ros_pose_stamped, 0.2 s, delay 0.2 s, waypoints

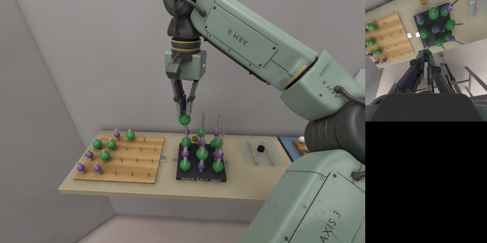R 637 39 264, 0 0 -100, -26 -97 0, 8. Camera 244 8 501, 81 8 -58, 9 -100 0
pose: {position: {x: 0.6373, y: 0.0390, z: 0.2638}, orientation: {x: -0.991, y: 0.132, z: -0.002, w: 0.002}}
gripper: {position: 0.0079}

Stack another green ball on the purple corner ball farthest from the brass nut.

pose: {position: {x: 0.6324, y: -0.0497, z: 0.2644}, orientation: {x: -0.991, y: 0.131, z: 0.001, w: 0.001}}
gripper: {position: 0.0060}
